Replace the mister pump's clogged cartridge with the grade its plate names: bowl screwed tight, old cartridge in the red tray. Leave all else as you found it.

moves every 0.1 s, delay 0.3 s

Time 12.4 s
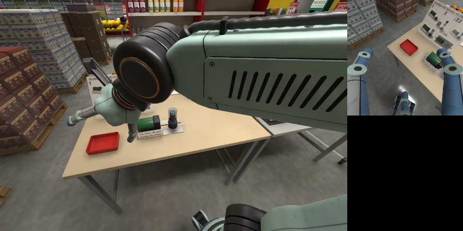C541 R459553316440570539575533558142t500418647i571541647m429541647e575510253

hold
R500497500
R500491500e500492500
R500483500e500483499
R499476501e500478499
R499474501500500500500e500479499
R500475500e500479499
R500478500e500479499
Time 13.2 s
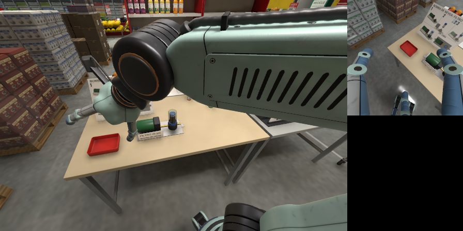C541 R459552316440570539575533558142t500418647i571541647m429541647e575511253

R500479500e499479498
R500481501e499479498
R500486500e499479498
Re499484498
hold
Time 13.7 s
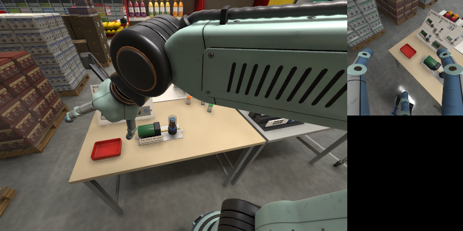C541 R458551317440569539575533558142t500418647i571541647m429541647e574512253

hold
hold
hold
hold
B501498497
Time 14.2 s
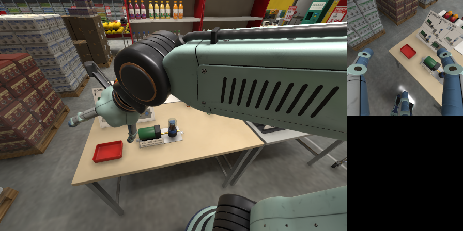C541 R458555317440570539575533558142t500418647i571541647m429541647e574511252

B502493489
B502487479
B503480469
B505474461
B506470454
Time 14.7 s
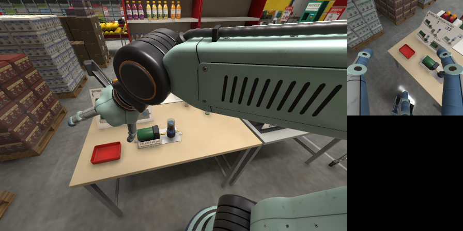C541 R458555317440570539575532558142t500418647i571541647m429541647e574511253

B506468448
B505466446
B505465446
B505466448
B505470452
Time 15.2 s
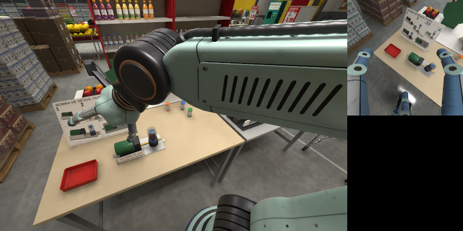C541 R458555317440570539575533558142t500418647i571541647m429541647e573511252

R499500499 B505474457
B504479466
B503484476
B502491486
hold
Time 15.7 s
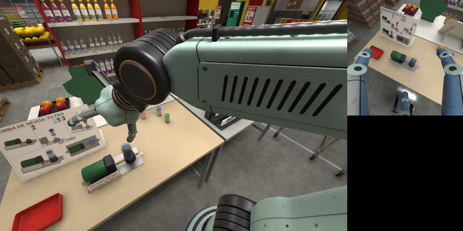C541 R458555317440570539575533558142t500418647i571541647m429541647e573511252

hold
hold
hold
hold
R495508505498502497500t500509500i492495500m508495500
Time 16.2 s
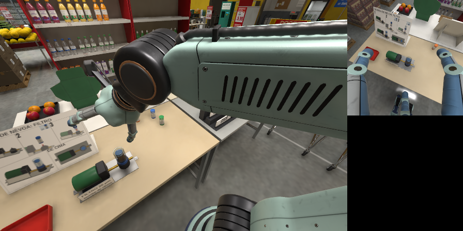C541 R458555317440570539575533558142t500418647i571541647m429541647e574511253

R488517510496504494500t500512500i490494500m510494500
R482525516494507492500t500511500i491495500m509495500
R480532519493509490500t500508499i491495499m509495499
R478538521492509490500t500506500i491495500m509495500
R478541521490509490500t500505500i491495500m509495500
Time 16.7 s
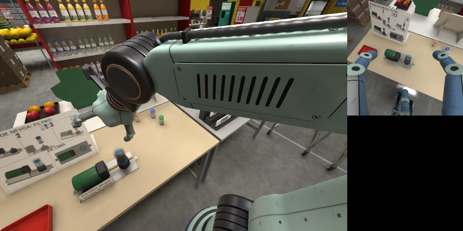C541 R456558319444573539578531555131t500426647i564537647m436537647e569509255

R479542521489510491500t500506500i490494500m510494500
R480543522489510491500t500507500i490494500m510494500
R482542521489510492500t500508500i490494500m510494500
R483543521489511493500t500508500i496498500m504498500
R483545521489511492500t500508500i496498500m504498500
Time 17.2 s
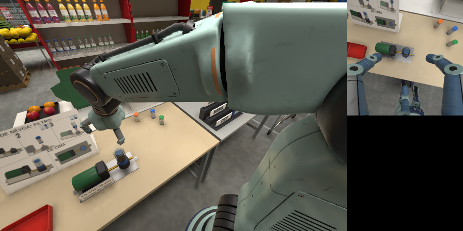C541 R444582331468589531592522533100t500438647i549528647m451528647e542505269

R483545521489511492500t500508500
R484544519490511493500t500499500i495497499m505497499
R485545519490511492500t500511499i482489496m518489496
R486544518491511493500t500504499i495497499m505497499
R487540516493511495500t500515498i488493498m512493498
